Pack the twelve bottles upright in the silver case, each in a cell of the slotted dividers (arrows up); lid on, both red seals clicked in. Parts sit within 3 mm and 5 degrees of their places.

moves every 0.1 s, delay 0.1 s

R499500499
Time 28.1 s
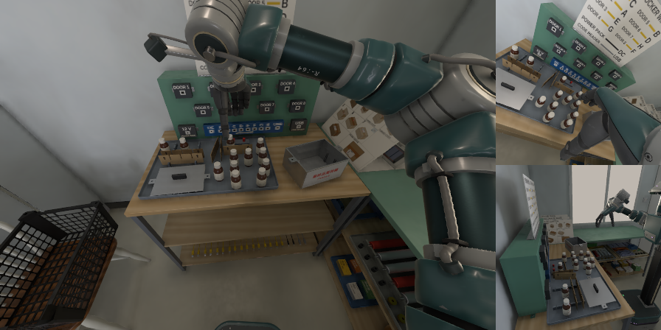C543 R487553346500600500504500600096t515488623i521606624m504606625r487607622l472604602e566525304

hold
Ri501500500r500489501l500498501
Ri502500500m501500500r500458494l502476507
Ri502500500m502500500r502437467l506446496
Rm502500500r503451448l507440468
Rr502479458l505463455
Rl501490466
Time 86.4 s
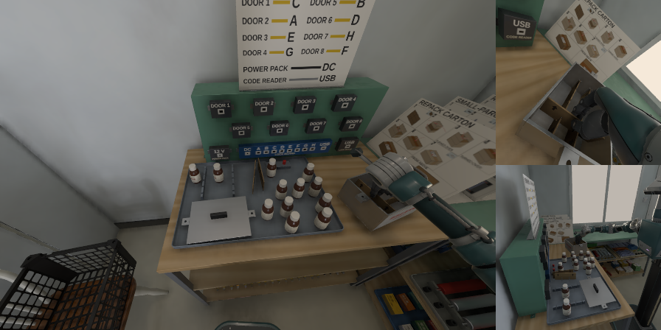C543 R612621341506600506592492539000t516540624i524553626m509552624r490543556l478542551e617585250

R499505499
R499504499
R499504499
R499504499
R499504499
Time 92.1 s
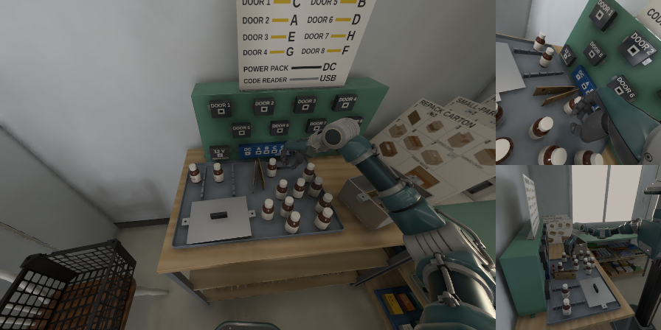C543 R534606365494600504430493571013t515533624i523561626m507561626r490540566l478539560e595591284

R465499509501481500500
R466501509501481500500
R467501509500482500500
R469503508500482500500
R471505508501481500500
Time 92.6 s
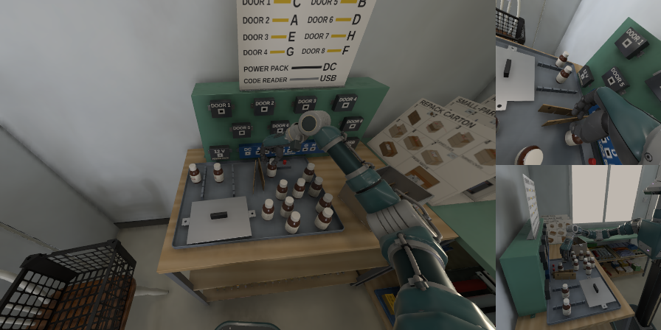C543 R516607370494600502410493542013t515533624i523561626m507561626r490540566l478539560e580589297

R476509506500482500500
R480511505500483500500
R487512502501486500500
R493509501501491500500
R498506499500495500500
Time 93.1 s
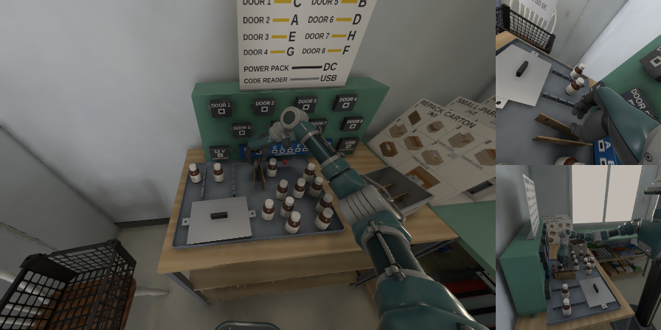C543 R506612373493600501401493513013t515533624i523561626m507561626r490540566l478539560e569588303

R499503499
hold
hold
R498500499
hold
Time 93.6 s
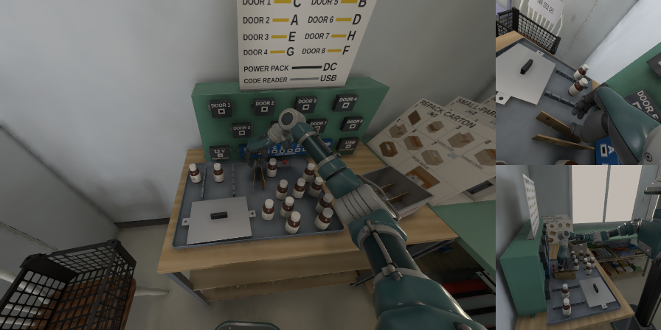C543 R506614373493600501401493510013t515533624i523561626m507561626r490540566l478539560e568588303

hold
hold
R499506500
R499513501
R498518501500499500500
R498520501
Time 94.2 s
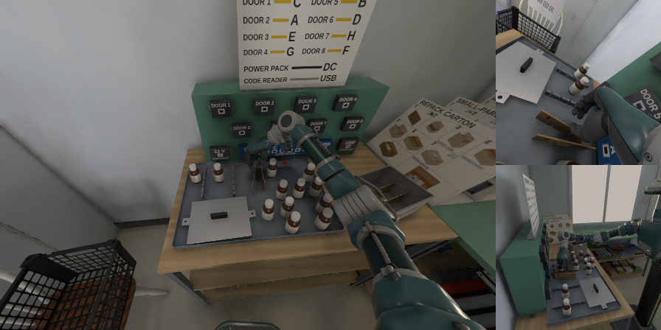C543 R506618374493600501401493510013t515533624i523561626m507561626r490540566l478539560e567590303

R499520500
R500518499t500503500i500496500m500497500e500504498
R499515499t500505500i500494500m500494500
R499512499i500494500
R499507498t500505500i500493500m500494500
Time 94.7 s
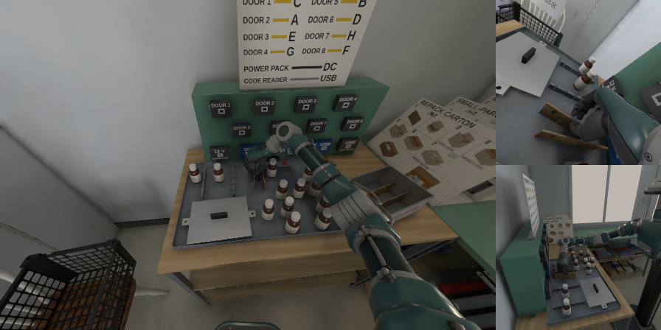C543 R505627375493600500401493509006t515536624i523557626m507556626r490540566l478539560e566593302

Rt500504500m500495500
Rt500501500i500497499m500498500
Rt501509496i499495497m499496497r500500499l500500499
Rt502518493i498492496m499493495r500500497l501500497
Rt503523490i497489495m499490494
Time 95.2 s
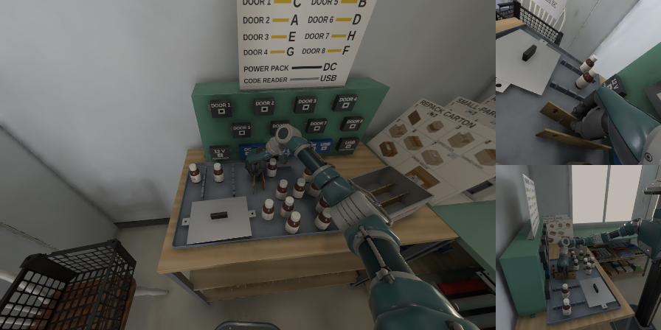C543 R505629374493600500401493509000t515538624i524552625m506553625r490541565l478539559e567593302

R499498499r500500497l501501497
R499490499r500500497
R499481499t502521491l500500498
R499470499r500500497l500500498
R499462500
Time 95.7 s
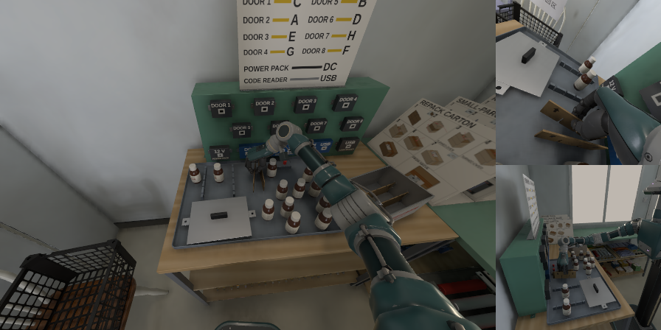C543 R505623374493600500401493510000t515540624i524552625m507552625r491540561l479540555e567590303

R501457499500501500500r499501497l500501498
R504456498500503500500
R512462496500508500500l500501498
R521472493500514500500r500501498l500501498
R528481492500517500500
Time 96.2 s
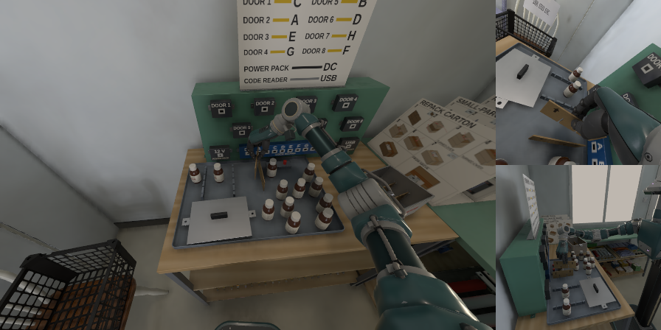C543 R510602373493600501402493518000t515540624i524552625m507552625r490541557l478541552e574584302

R531487491500518500500e532499483
R530492491500518500500
R530494491500519499500
R530496491500519499500
R531498491500518500500
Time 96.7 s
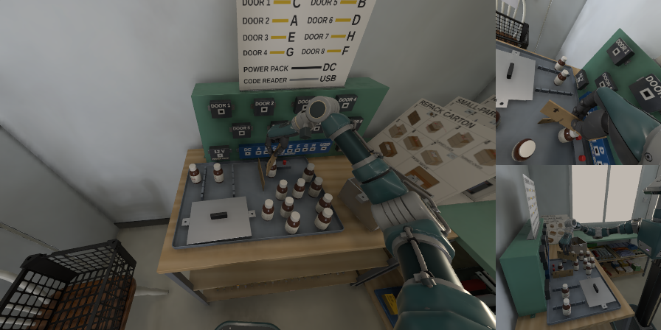C543 R525597370494600504412493548000t515540624i524552625m507552625r490542556l478542551e587585294

R531499491500518500500
R530499491500519500500
R530500491500519499500
R531500492500518499500
R531500491500518500500
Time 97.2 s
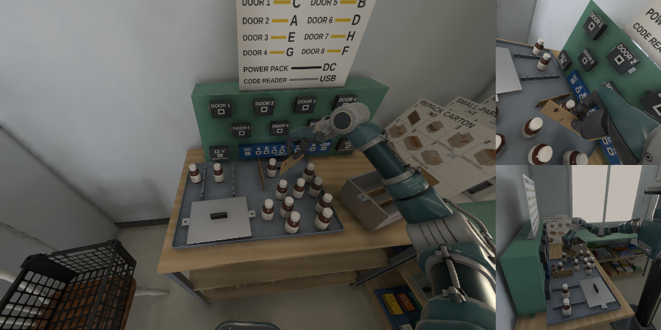C543 R544597365496600506437493577000t515540624i524552625m507552625r490542556l478542551e602585280

R530499491500519500500
R530499491500519499500
R530499491500518499500
R530500491500518499500
R531499492500519500500
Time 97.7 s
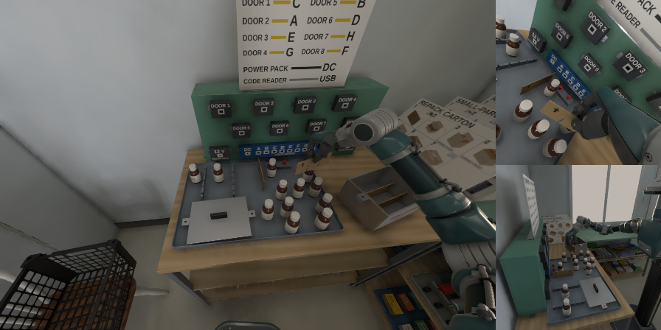C543 R561597361498600507467493594000t515540624i524552625m507552625r490542556l478542551e610583269

R531499492500519500500
R530499491500518499500
R530499491500518499500
R530499491500519500500
R530500491499519500500
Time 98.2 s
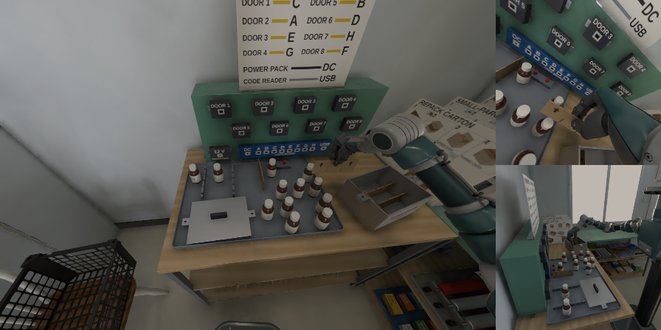C543 R578597357500600507502493600000t515540624i524552625m507552625r490542556l478542551e616580260

R530499491499519499500
R530499491500519499500
R530499492500518499500
R530499491500518499500
R531499491500519499500
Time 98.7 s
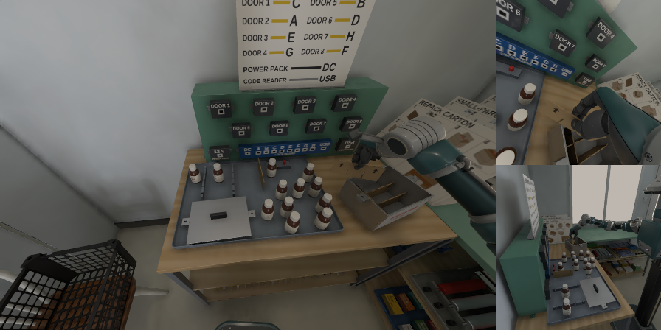C543 R594597353502600506534493594000t515540624i524552625m507552625r490542556l478542551e618577255

R531500491500519499500
R530499492500519500500e504493493
R530499492500518500500
R530499491500518499500
R527499492500517499500
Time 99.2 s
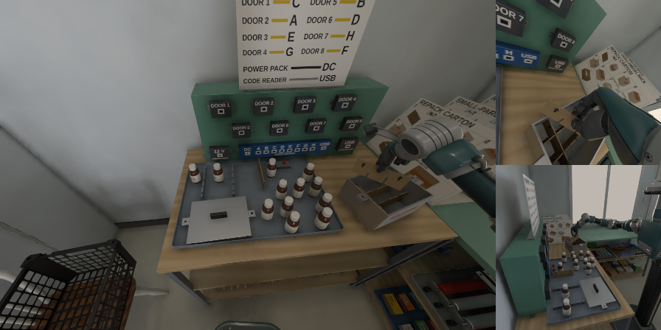C543 R613597349504600505567493574000t515540624i524552625m507552625r490542556l478542551e620573251

R522499493500514499500
R516499495500510499500
R510499496500507500500
R505499498500504500500
R502499499
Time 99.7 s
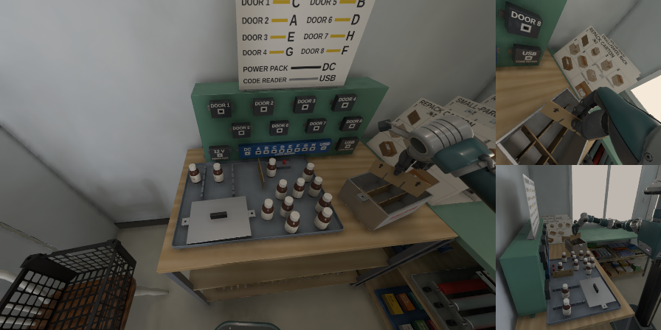C543 R623597346505600504581493559000t515540624i524552625m507552625r490542556l478542551e620573251

hold
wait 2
Rt503521491i498490496m498489494r500501500
R498499499500501500500
hold
R499499499
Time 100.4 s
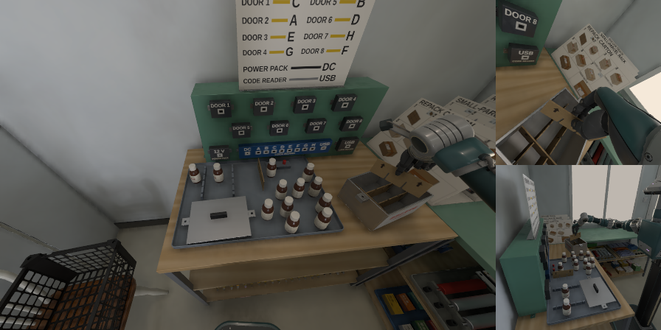C543 R623597346506600504581493558000t515540624i524552625m506552625r490543556l478542551e620573251

hold
hold
hold
R499505499502500499500
R500511499504501499500
R500514498
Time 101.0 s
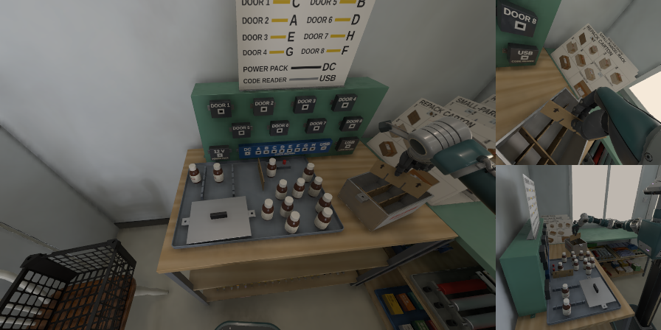C543 R624600346506600506582491557000t515540624i524552625m506552625r490543556l478542551e620573249

R499514498501501500500
R499514499500507499500
R499514500500513499500
R499514500500516500500
R499514499500515500500
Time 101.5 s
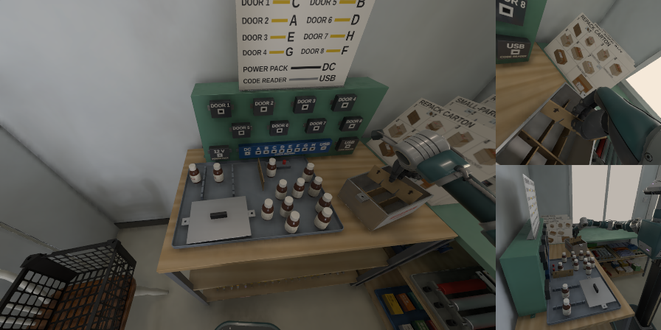C543 R624608346508600506590491543000t515540624i524552625m506552625r490543556l478542551e618578252

R499512499500510499500
R499509499500505499500
R500507498500502500500
R499507499
R499506499
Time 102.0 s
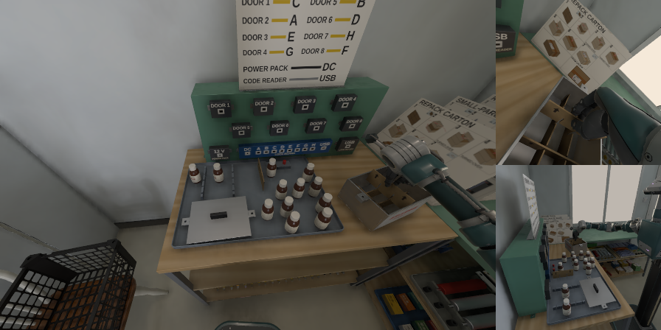C543 R624613346508600505594490533000t515540624i524552625m506552625r490543556l478542551e617581254

R498507499
R499510499
R499514499
R499511499
R499504499
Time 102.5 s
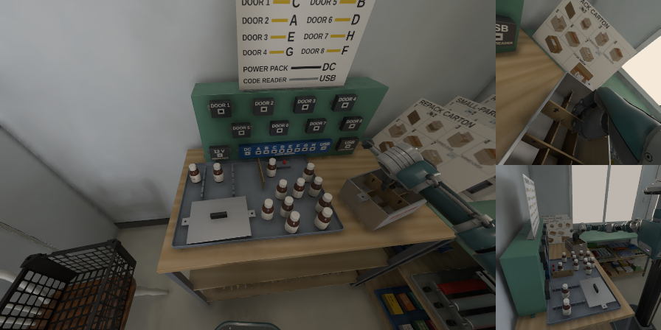C543 R624619346508600505594491534000t515540624i524552625m506552625r490543556l478542551e617582254

R499500499
hold
Ri496489496m499490495
hold
hold
hold
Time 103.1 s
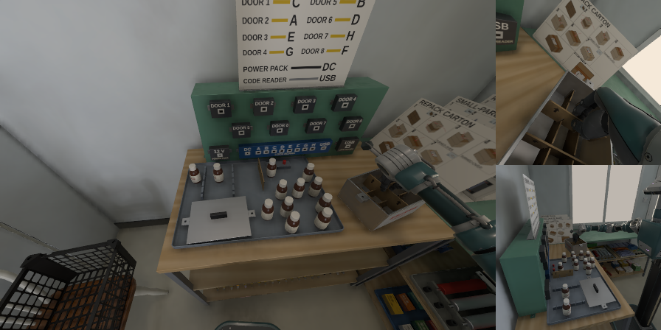C543 R624619346508600505594491533000t515540624i523552626m505552625r490543556l478542551e617583253

hold
R499500499
R499500501
R498501501500499500500
R498503500
R499504499
R499504499
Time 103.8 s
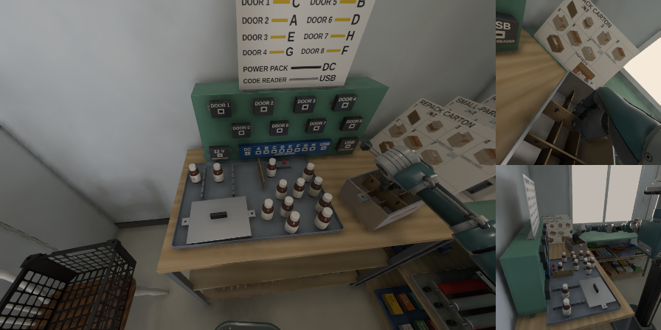C543 R624621347508600505593491534000t515540624i523552626m505552625r490543556l478542551e616583254

R499504499
R499504499
R499504499
R499504499
R499504499
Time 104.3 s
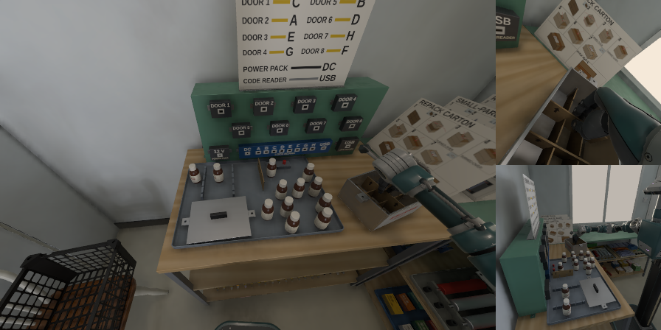C543 R624624347508600505593491534000t515540624i523552626m505552625r490543556l478542551e616584253

R499504499
R499504499
R499504499
R499505499t502521491
R499505499
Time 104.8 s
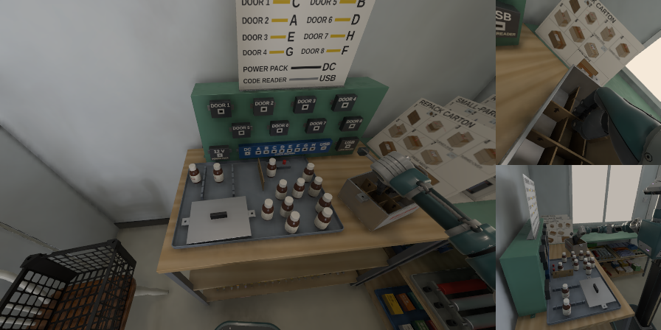C543 R624626347508600505593491534000t515540624i523552626m505552625r490543556l478542551e616585253

R499504499
R499503499
R499503499
hold
hold
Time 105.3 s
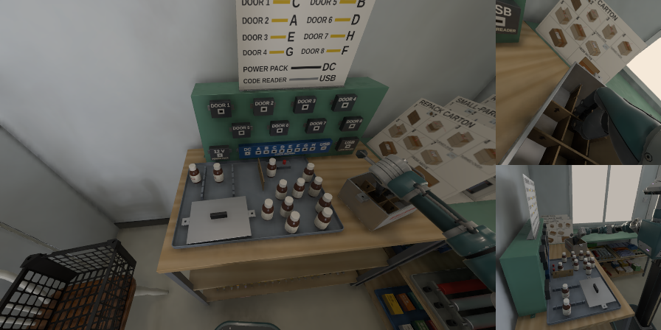C543 R624628347508600505593491534000t514540624i523552626m505552625r490543556l478542551e616586253

Rt501511496i499494498m500495498
Rt500499500i500499500m500499500
Ri500501500m500501500
Rt500499500i500502500m500502500
Rt500499500i500503500m500503500
Rt500498500i500503500m500503500
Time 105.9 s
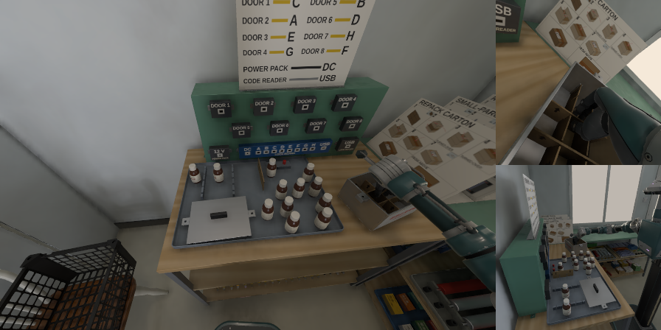C543 R624629347508600505593491534003t514537624i523555626m504554625r490543556l478542551e616586253

Rt501494500i500507500m500505500r500500503l500499503
Rt501496500i500505499m501505500r500499504
Rt501498500i501503499r500498507l501498506
Rm501502500l500499503
Rr500500503l500500503
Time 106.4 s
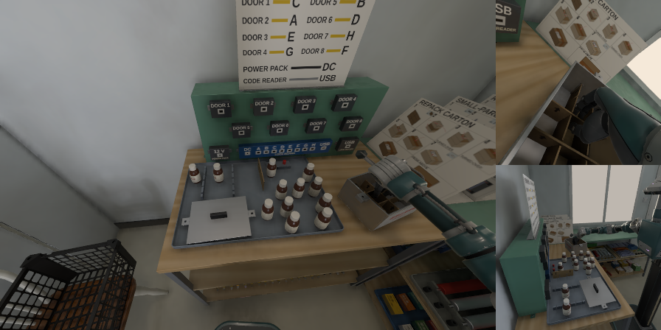C543 R624629347508600505593491534013t515533624i523560625m505560625r490541563l478540556e616586253

Rm501500500r500500502l500500502
R499496499500499500500r500500502e502495500
R499491499500496500500
R498484500500491500500r500500501l501500501
R497478500499487501500
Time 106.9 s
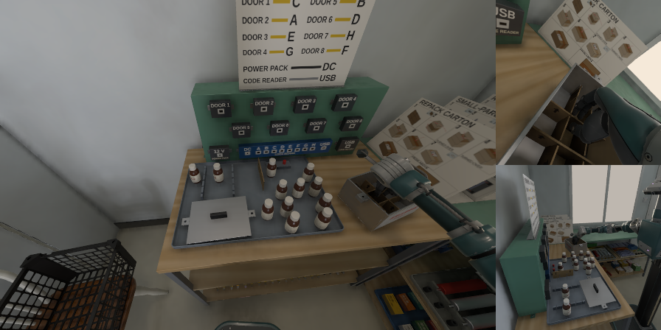C543 R624625347508600505591491541013t515533624i524560625m506560625r490541565l478540559e617583252

R495475500499484501500l500499501
R492476501499482501500
R489478503499482502500
R486480504499482502500
R482483504499481501500
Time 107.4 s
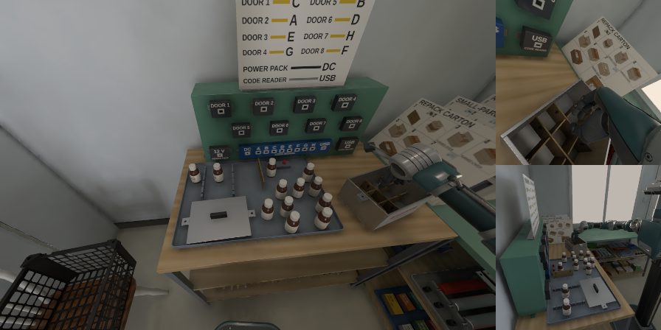C543 R619614348504600505573494568013t515533624i524560625m506560625r490541566l478539560e620576248

R480485505499481501500
R479488506499481501500
R477490506499481501500
R474492506499482501500
R473494507499482501500
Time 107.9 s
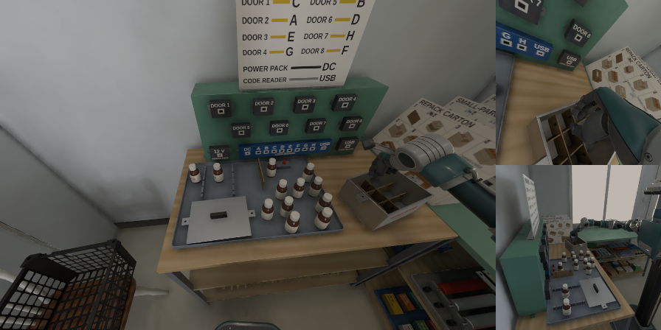C543 R608607352501600504545496589013t515533624i524560625m506560625r490541566l478539560e620575249

R472495508499481501500
R470497508499481501500
R469498508498482501500
R468499509498482501500
R467499509499481501500
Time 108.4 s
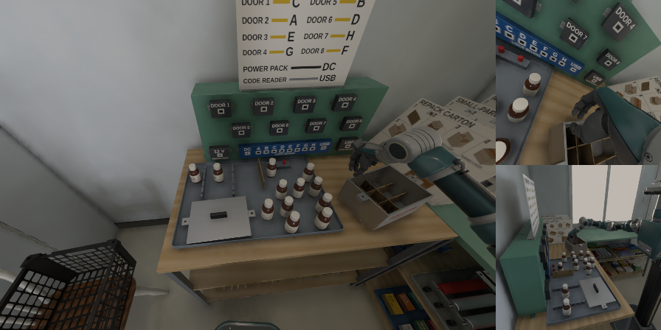C543 R592606356499600500511500599013t515533624i524560625m506560625r490541566l478539560e617579256

R467499508499481500500e492505517
R468499508499482500500e491504518
R467500509498482500500
R467500509498481500500
R467500509499481500500
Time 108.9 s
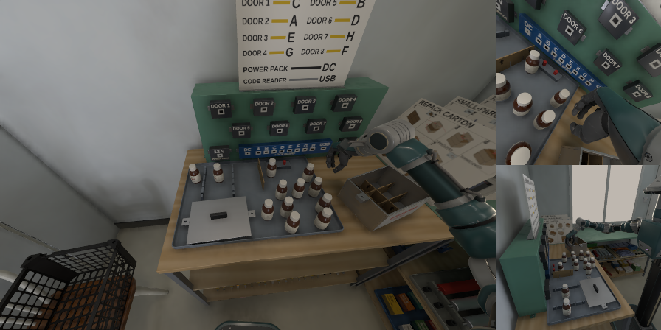C543 R574607362500600497476503597013t515533624i524560625m506560625r490541566l478539560e611582267

R467499508499482500500
R467499508499482500500
R467499508499481499500
R467499508499481499500
R467499509499482499500
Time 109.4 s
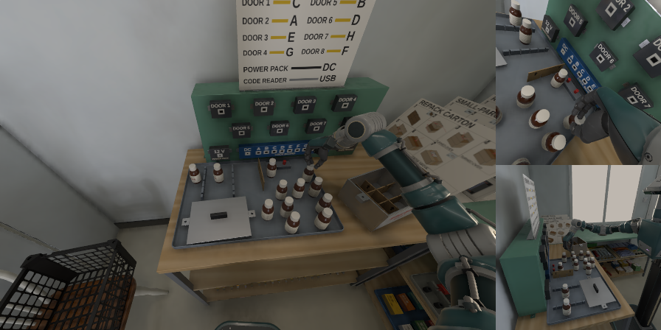C543 R557606366503600495444505582013t515533624i524560625m506560625r490541566l478539560e602585279

R467500508499482499500
R467499508499481500500
R467499508499481500500
R467499508499482499500
R468499508500482498500
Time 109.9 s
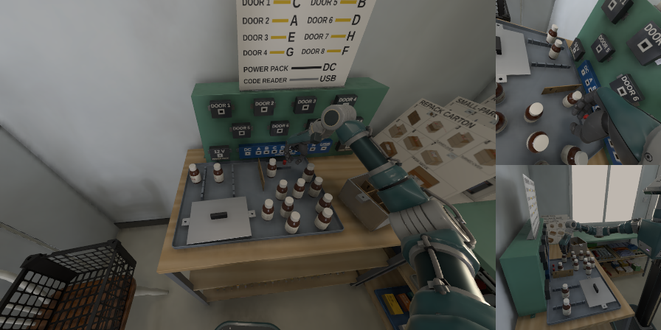C543 R542606371505600495421508561013t515533624i524560625m506560625r490541566l478539560e593585290

R468500508500481499500
R468500508500481499500
R468501508500482499500
R469502507500482499500
R472504506500481498500
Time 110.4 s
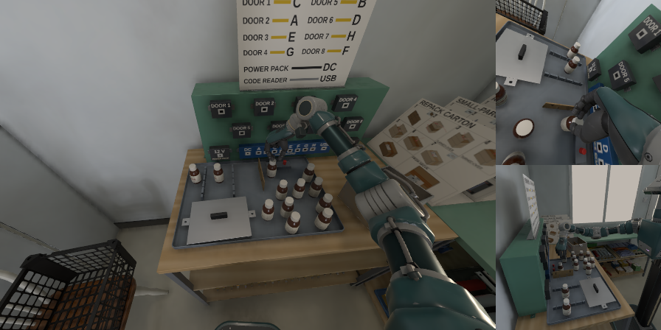C543 R523607376510599497404510526013t515533624i524560625m506560625r490541566l478539560e574581303

R475506505500481498500
R478510504500482499500
R483512503500484499500
R489512501500487499500
R494509500501491499500
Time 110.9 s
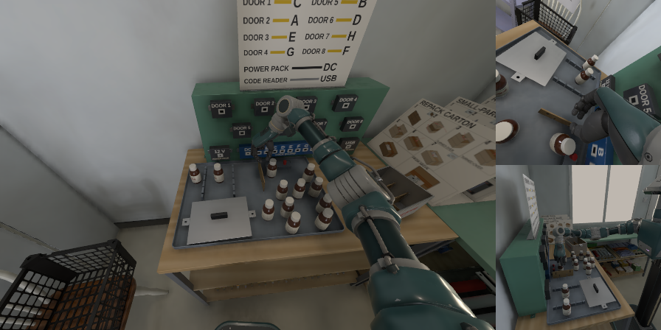C543 R514612379513599500401513497013t515533624i524560625m506560625r490541566l478539560e562578309

R497506499501495499500
R498503499500498500500
R499501499500499500500
hold
hold
